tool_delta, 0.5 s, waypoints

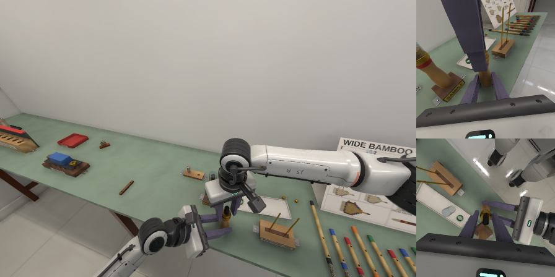R 59 468 218, 0 100 0, -94 0 -33, 41. L 60 550 217, 77 55 31, 37 0 -93, 34. Base. Camera 574, 0 60 80, 100 0 0

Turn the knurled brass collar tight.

R501499500501500421500 L497500501500499500490 B500500500
